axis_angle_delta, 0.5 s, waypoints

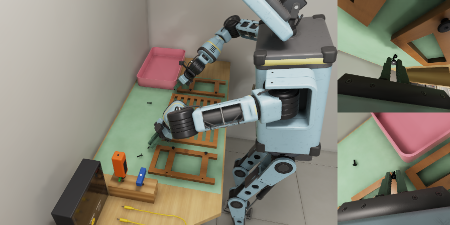R 531 -287 62, 57 -7 -82, -25 -96 -9, 14. L 512 204 53, 53 43 -73, -65 76 -2, 14. Base. Camera 163 1034 992, 23 -73 -64, -95 -30 0

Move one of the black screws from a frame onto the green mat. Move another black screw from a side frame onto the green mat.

right position: 10.8 6.0 -1.5; rotation: -0.30 -0.64 0.71 19.2; gripper: 0.7
left position: 4.2 -1.7 -2.8; rotation: 0.63 -0.60 -0.50 7.8; gripper: 0.7
base: 0.0 0.0 0.0
